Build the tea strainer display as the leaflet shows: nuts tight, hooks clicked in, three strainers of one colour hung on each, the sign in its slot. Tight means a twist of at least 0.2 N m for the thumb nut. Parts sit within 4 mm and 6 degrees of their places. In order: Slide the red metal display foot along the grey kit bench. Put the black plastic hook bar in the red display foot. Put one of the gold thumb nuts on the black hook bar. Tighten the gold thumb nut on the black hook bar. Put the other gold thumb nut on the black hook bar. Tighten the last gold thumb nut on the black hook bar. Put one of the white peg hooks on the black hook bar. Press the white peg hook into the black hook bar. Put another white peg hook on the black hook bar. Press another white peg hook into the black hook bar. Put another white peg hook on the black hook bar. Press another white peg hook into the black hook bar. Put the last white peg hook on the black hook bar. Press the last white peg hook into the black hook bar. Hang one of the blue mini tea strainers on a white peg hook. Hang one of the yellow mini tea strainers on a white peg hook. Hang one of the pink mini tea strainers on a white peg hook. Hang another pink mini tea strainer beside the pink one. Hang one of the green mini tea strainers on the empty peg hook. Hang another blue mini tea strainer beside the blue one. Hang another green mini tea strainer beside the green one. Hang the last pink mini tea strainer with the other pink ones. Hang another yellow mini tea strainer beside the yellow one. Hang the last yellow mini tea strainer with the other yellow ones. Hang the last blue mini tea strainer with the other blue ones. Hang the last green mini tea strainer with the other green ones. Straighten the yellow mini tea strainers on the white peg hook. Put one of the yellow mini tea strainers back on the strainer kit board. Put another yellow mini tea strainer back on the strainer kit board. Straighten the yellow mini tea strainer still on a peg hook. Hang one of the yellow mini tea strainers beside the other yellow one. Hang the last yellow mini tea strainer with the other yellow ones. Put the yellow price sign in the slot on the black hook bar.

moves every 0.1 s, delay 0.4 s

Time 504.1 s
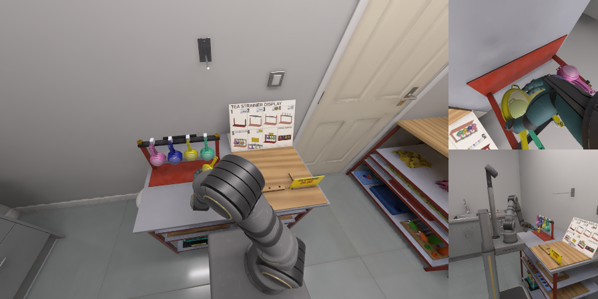C547 R480652354542521589416546529065t513503604i518581605m503581605e505557282 E492547

R483501530506482489500
R491502528
R497502520
hold
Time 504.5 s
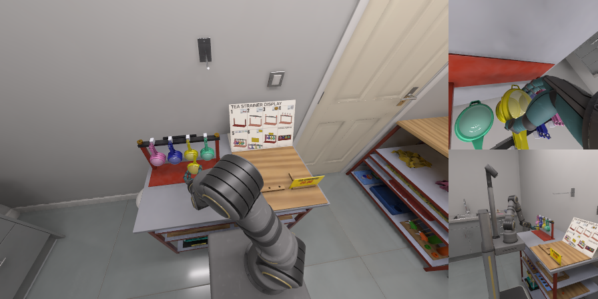C547 R464651356501504600424565498065t513503604i518581605m503581605e505560283 E492547

R500500505
hold
hold
hold
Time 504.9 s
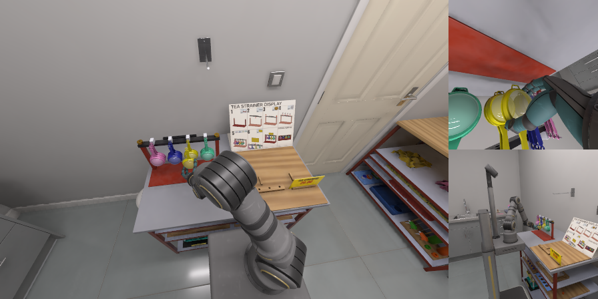C547 R459649364487500599431572491065t513503604i518581605m503581605e503560288 E492547

hold
R501499506500499499500
R501499513501499499500
R500500520501499499500
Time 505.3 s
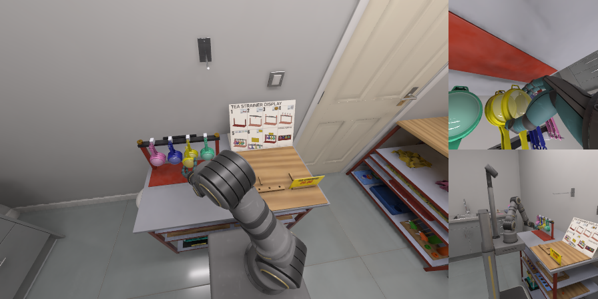C547 R459649366486500599431572491065t513503604i518581605m503581605e503561288 E492547

R500502522
R499503519
R499503515501500500500
R499503510502500500500
R500502506503500500500
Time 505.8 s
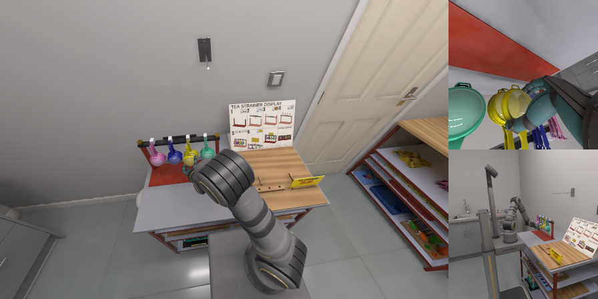C547 R459649369485499599432573491065t513503604i518581605m503581605e503561290 E492547

R501502504503500500500
R501502503503500500500
hold
hold
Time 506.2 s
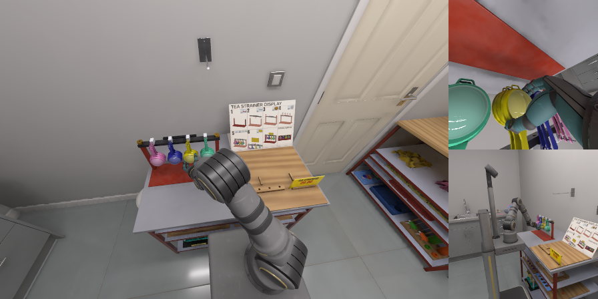C547 R458650374485498599432573492065t513503604i518581605m503580605e501564292 E492547

R500500501
hold
hold
hold
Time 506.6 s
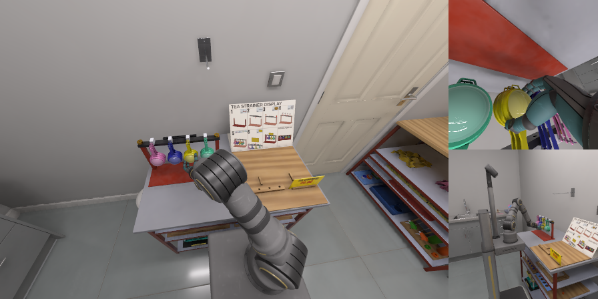C547 R458651375485495599432573494065t513503604i518581605m503580605e500565293 E492547

R501499500
R501498500
R501497499
hold
R501499499
hold
R501501500
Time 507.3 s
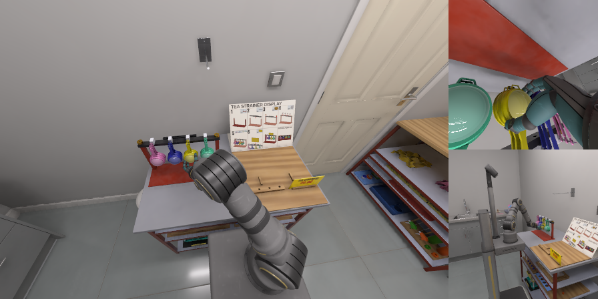C547 R458651375485495599432573494065t513503604i518580605m503580605e500565293 E492547

Rt499509500i500494501m501497500
Rt500503500i500498500m500499500
Rt500499500i500501500m500501500
Rt500499500i500502500
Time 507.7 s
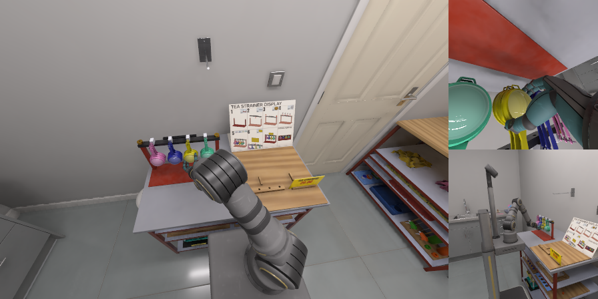C547 R458650374485495599432573494065t513503604i518580605m503580605e500565293 E492547

Rt500498500i500502500m500502500
Rt500498500i500502500m500503500
Rt500493500i500505500m500506500
Ri500503500m500504500
Ri500499500m500501500
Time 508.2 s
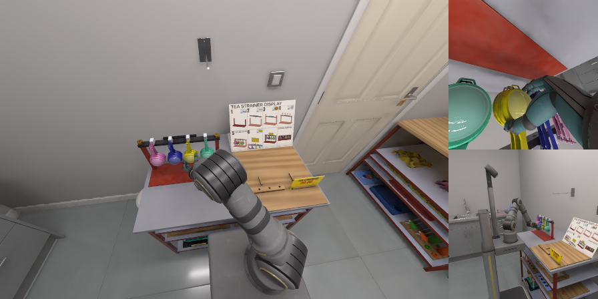C547 R458651374485495599432573494068t513501604i518582605m503582605e500565293 E492547

Rm500498500
R501500499
R503500490
R505501479500500501500
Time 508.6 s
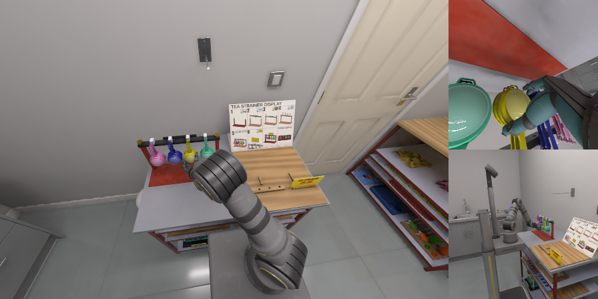C547 R458651374485495599432573494079t513495604i518587605m503586605e500565293 E492547

R511502465500503502500
R521503457499509503500
R539504461499521505500
R558505473498534507500
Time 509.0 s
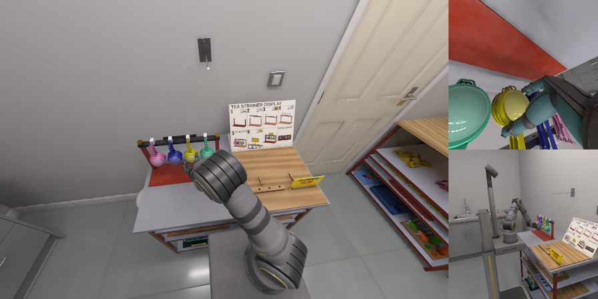C547 R459651373485495599432573494076t513494604i518580607m503585605e500565293 E492547

R573506487499543509500
R582504497500548509500
R587502503502549510500
R589499506503548510500
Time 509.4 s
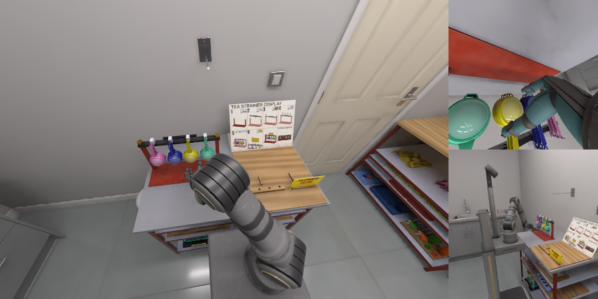C547 R466652361497495600429571501076t513494604i518580607m503584605e500562287 E492547

R590497509505547510500
R591494510507545510500
R592492511508543511500
R592489510509540511500
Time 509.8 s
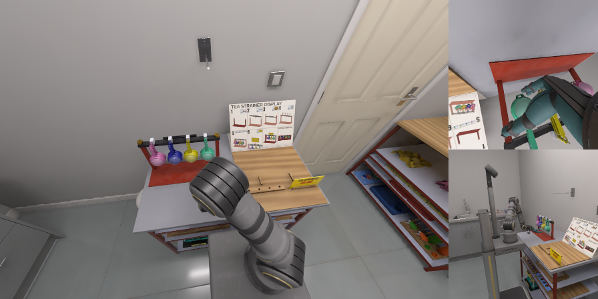C547 R492653359545498589432563536076t513494604i518580607m503584605e500561285 E492547

R592487509510538512500
R592485506510536512500
R593484503511533513500
R593482499511531513500
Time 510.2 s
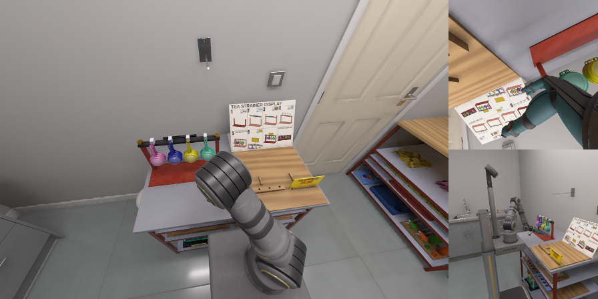C547 R522652361581500559450553569076t513494604i518580607m503584605e501562289 E492547

R593482495512528514500
R592481492512526514500
R591481488513524514500
R591481484514523514500
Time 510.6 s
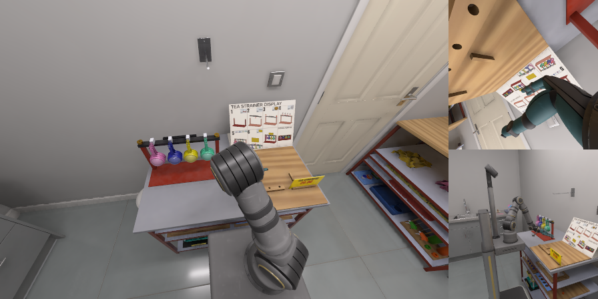C547 R551647362597507524475539589076t513494604i518580607m503584605e508560294 E492547

R590480480515522514500
R589480477516521514500
R588479474516519514500
R588478471517518513500
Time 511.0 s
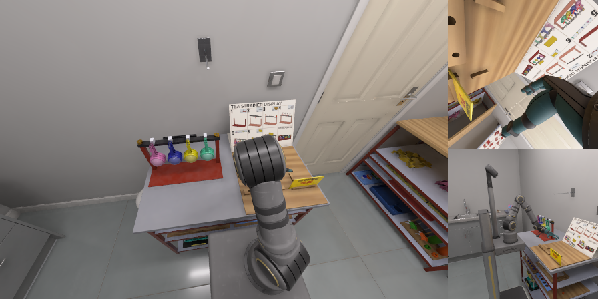C547 R579642359598521498497524597076t513494604i518580607m503584605e518557296 E492547

R587477468517517513500
R586476466518517512500
R584474464518517512500
R582473463517516511500
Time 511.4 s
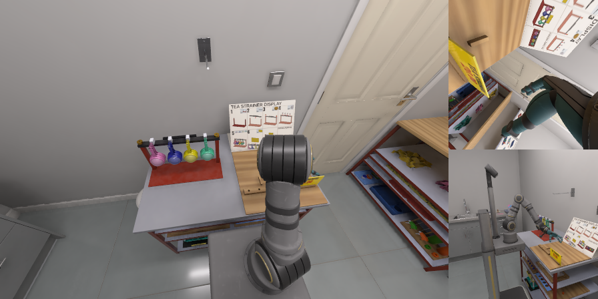C547 R607636351591538482516509598076t513494604i518580607m503584605e529554295 E492547

R576474463515515511500
R568476465514513509500
R553480472511511508500
R539485480508508505500
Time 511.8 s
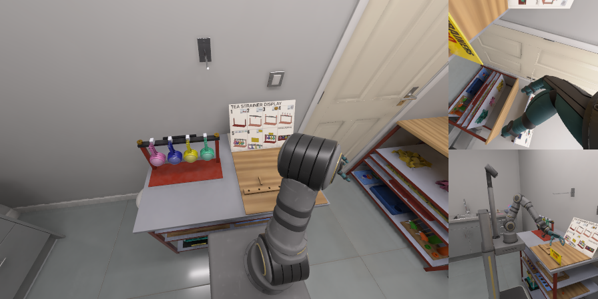C547 R634629341580554474534493594076t513494604i518580607m503584605e539552293 E492547

R523490489505505503500
hold
hold
hold
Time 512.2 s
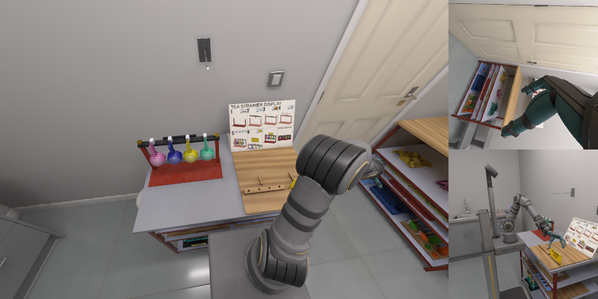C547 R654623330570566472548485586076t513494604i518580607m503584605e548553291 E492547

hold
hold
hold
R499500501
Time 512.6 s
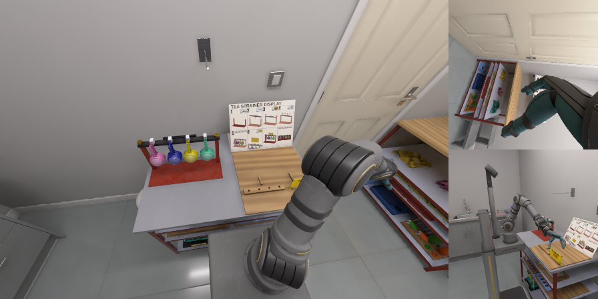C547 R658623328568568473551483584076t513494604i518580607m503584605e551556291 E492547

hold
R499500501
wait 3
Rt500499500i501505498m500501500
Rt500498500i502507498m501502500
Rt500496499i502508497m502504500
Rm502505500
hold
hold
Rt500499500
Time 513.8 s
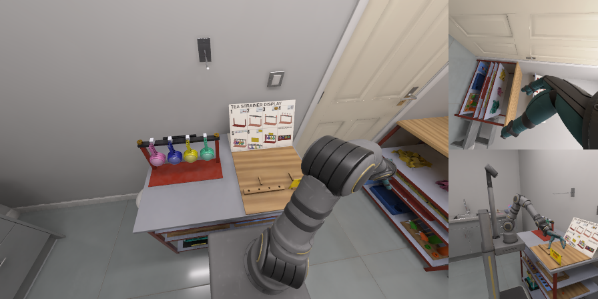C547 R658621328568568472551483584079t513492604i519583606m504586605e551553291 E492547

Ri501504499
hold
hold
R499502501499500501500i500502499
R494511501498499506500
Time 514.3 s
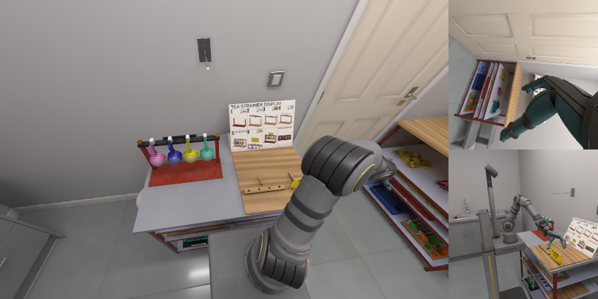C547 R658621328568568472551483584081t513489603i519585606m505590605e551553291 E492547

R483528501495496515500
R468546504493492526500
R450560509493485536500e512501494
R432562519496477543500e515502493
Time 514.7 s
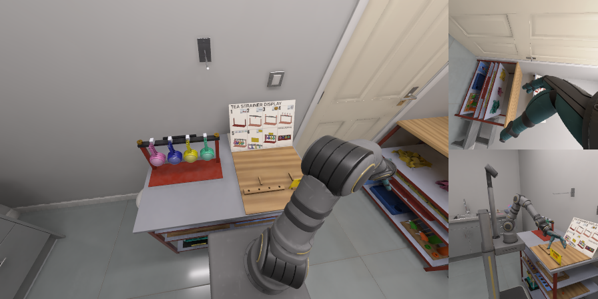C547 R657624329568568472551483584081t513489603i520588605m505590605e551556291 E492547

R417553530503469546500e515502492
R410535540511463544500
R413515543518462538500
R425497541522465530500
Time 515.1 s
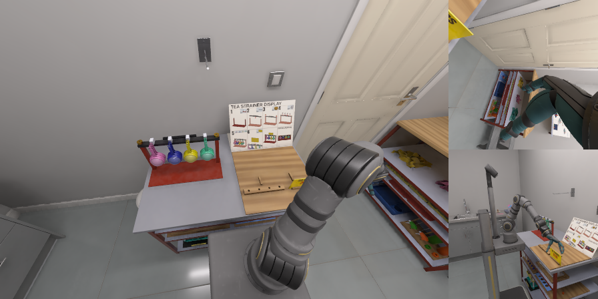C547 R647636329550582472546503589081t513489603i520585605m505590605e553554290 E492547

R443488533522473522500
R463487522517482514500
R481492512
hold
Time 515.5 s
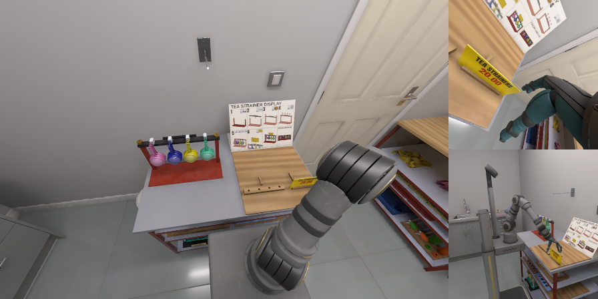C547 R619648341515599493507506600081t513489603i520585606m505590605e557554288 E492547

hold
hold
hold
hold
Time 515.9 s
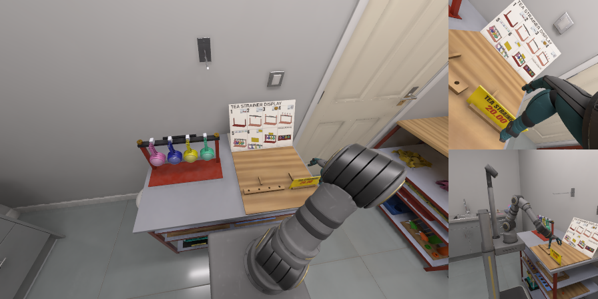C547 R606647349499599511487489598081t513489603i520585606m505590605e559557286 E492547

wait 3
R500507500t500504501i500498500m500495500
R500515500t500509501i500493500m500490500
R500521500t500511501i500491499m500487500
R501521500t500514500m500487500
R500516500t500512500i501493499m500488500
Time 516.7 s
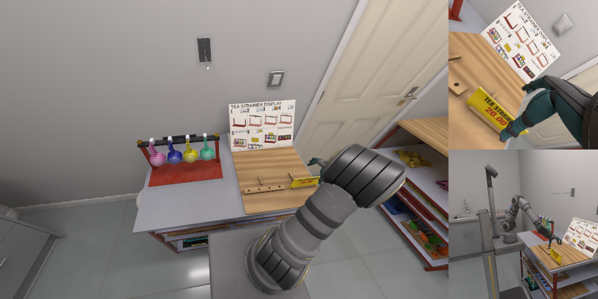C547 R606645349498599512487488598081t513489603i520585606m505590605e560554286 E492547

Rt500512500i501490500m500488500
Rt500514500i500487500m500488500
Rt500512500i500488500m500488500
Rt500503500i500499500m500499500
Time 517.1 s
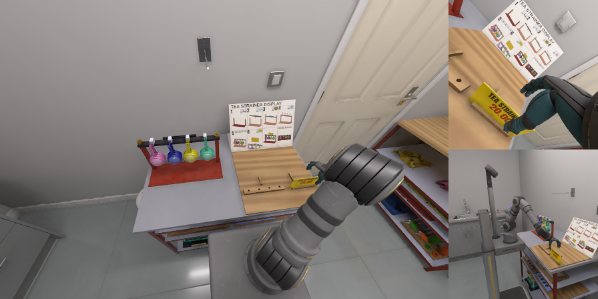C547 R607650349498599512487488598060t513503604i520575605m505576605e562556288 E492547

Rt500506499i500498500m500497499
Rt500502500i500497500m500497500
Rt500501500i500498500m500498500
Rt500504500i500496500m500496500
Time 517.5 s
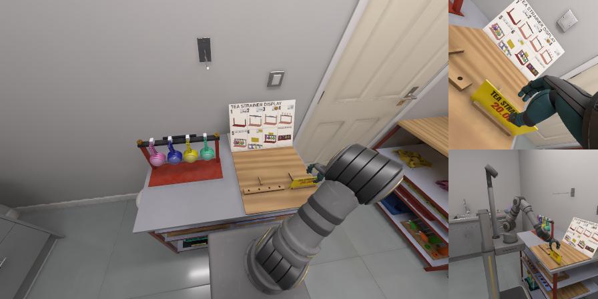C547 R607652348498599512487488598032t513517605i520562605m505562605e563557289 E492547

Rt500499500i500499500m500501500
Rt500504500i500497500m500498500
Rt500499500i500499500m500501500
R500505501t500504500i500495500m500496500
R500514502t500501500i500499500m500499500
R499523504t500506498i499497499m500497499
